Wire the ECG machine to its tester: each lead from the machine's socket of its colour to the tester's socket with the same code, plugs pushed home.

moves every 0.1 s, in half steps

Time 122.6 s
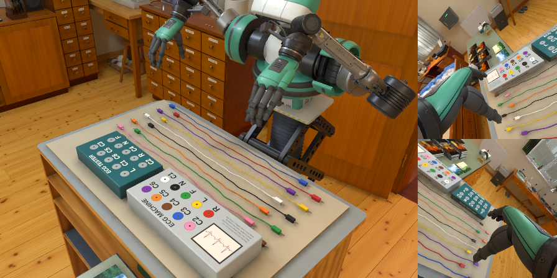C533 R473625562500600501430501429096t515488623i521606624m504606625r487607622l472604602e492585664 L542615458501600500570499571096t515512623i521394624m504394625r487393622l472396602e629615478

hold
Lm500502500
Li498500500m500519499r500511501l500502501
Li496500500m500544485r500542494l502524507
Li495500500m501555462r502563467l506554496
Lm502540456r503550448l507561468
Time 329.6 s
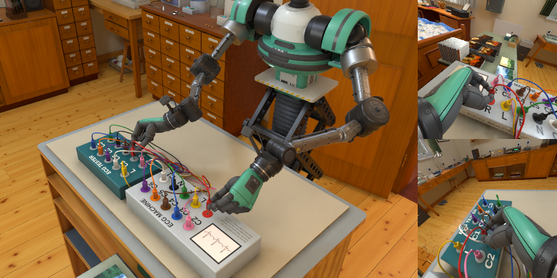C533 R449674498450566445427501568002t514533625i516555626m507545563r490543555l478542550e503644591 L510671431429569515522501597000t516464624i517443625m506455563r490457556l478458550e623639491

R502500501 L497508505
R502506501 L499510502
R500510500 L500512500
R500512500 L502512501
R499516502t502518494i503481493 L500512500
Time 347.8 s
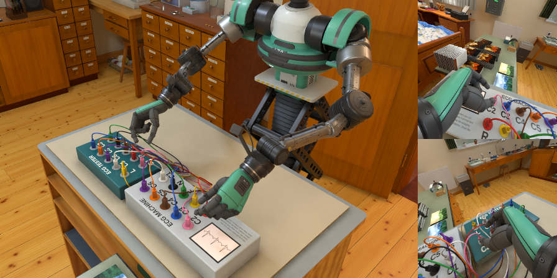C533 R457662496496570428400500506017t515524625i516570625m506544574r490540566l479539560e490645613 L503661420430569516522500597017t515475625i515431625m506457574r490460566l479461559e609632489

R492422554t500488500i499512500 L531428513t500512499i500488500
R482434578 L544436532500496500500t500508500i500492500
R475460597 L558456550502492501500
R473476607500498500500 L564472562503490499500e594500499
R471480610 L564480566503490499500e592494502
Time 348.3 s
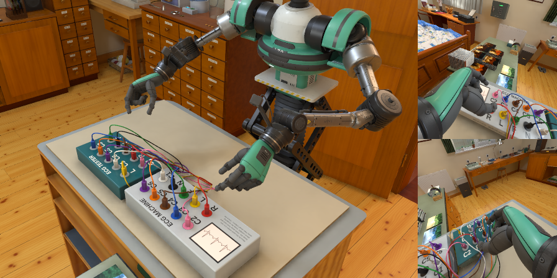C533 R451649519496569428400500505032t515515624i515579625m506544574r490540566l479539560e483641632 L516648431429569511516500599032t515486625i515421625m506457574r490460566l479461560e628630487

R469482610e490464613 L564488569501490498500
R468484607e497454612 L563490568500490500500
R474484596 L557488561502492501500
R478486583 L548490552503492499500
R484490561 L536494540
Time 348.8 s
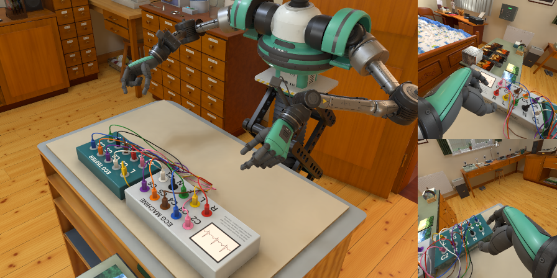C533 R444645544496569428400500505032t515515624i515579625m506544574r490540566l479539560e483630659 L531644447428569504506500600032t515486625i515421625m506457574r490460566l479461560e648627490

R488494543 L527498526503496499500
R492496525 L515500514
R494498513 L507498508500500500500
R497500505 L503500504
hold
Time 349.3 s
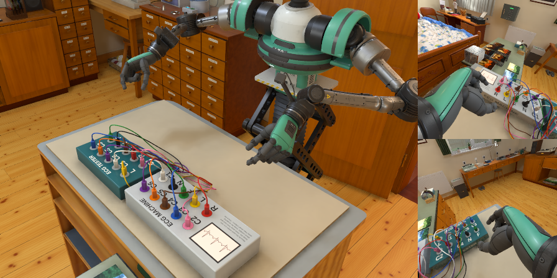C533 R442644549496570428400500505032t515515624i515579625m506544574r490540566l479539560e484624666 L534644450428569504505500600032t515486625i515421625m506457574r490460566l479461560e653624491

hold
hold
hold
hold
hold
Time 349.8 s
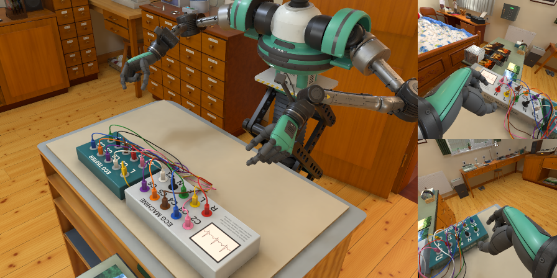C533 R442644549496570428400500505032t515515624i515579625m506544574r490540566l479539560e484624666 L534644449428569504505500600032t515486625i515421625m506457574r490460566l479461560e652624491

hold
hold
hold
hold
hold
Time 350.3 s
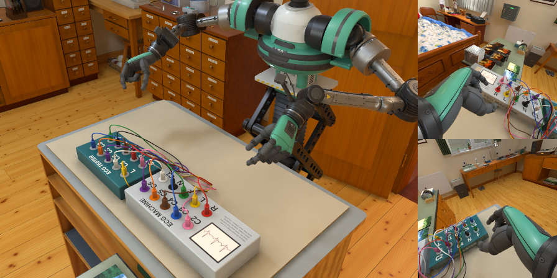C533 R442644549496570428400500505032t515515624i515579625m506544574r490540566l479539560e484624666 L534644449428569504505500600032t515486625i515421625m506457574r490460566l479461560e652624491

done
